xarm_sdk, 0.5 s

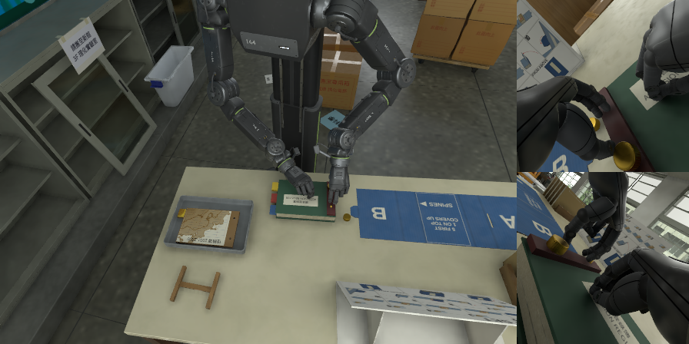R 328 231 827, 23 46 -86, 39 77 51, 0, tips 14 40 102, 21 44 105, 5 42 104, -8 35 51, -18 34 46. L 305 306 841, 0 0 -100, -95 -32 0, 35, tips 5 -16 103, 20 -63 105, 5 -63 105, -9 -34 55, -18 -33 50. Base. Camera 942 423 1720, -55 -35 -76, -45 89 -8
right.set_servo_cartesian([328.3, 230.8, 826.7, 149.3, 0.0, 153.1])
right.set_gripper_position(0)
right.move_thumb(13.8, 40.3, 101.6)
right.move_index(20.8, 44.0, 105.3)
right.move_middle(5.4, 42.3, 104.2)
right.move_ring(-8.2, 34.6, 51.2)
right.move_little(-17.6, 33.9, 46.3)
left.set_servo_cartesian([305.3, 306.3, 841.4, -180.0, 0.0, -71.4])
left.set_gripper_position(366)
left.move_thumb(4.6, -16.0, 103.2)
left.move_index(20.4, -63.4, 105.0)
left.move_middle(5.0, -63.3, 104.7)
left.move_ring(-8.5, -34.0, 55.4)
left.move_little(-17.9, -33.0, 50.1)
base.move(0.0, 0.0, 0.0)

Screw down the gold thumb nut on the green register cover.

right.set_servo_cartesian([328.6, 229.4, 819.1, 150.0, -0.1, 153.1])
right.move_thumb(13.5, 41.6, 101.7)
right.move_index(19.2, 39.4, 103.5)
right.move_middle(5.2, 36.3, 103.2)
right.move_ring(-8.3, 34.6, 51.2)
right.move_little(-17.3, 33.9, 45.9)
left.set_servo_cartesian([289.3, 287.4, 840.6, -180.0, -0.1, -71.3])
left.set_gripper_position(376)
left.move_thumb(16.0, -14.7, 104.2)
left.move_index(20.4, -63.5, 105.0)
left.move_middle(5.0, -63.2, 104.7)
left.move_ring(-8.8, -34.3, 55.4)
left.move_little(-17.6, -33.0, 50.1)
base.move(-0.1, 0.0, 0.0)
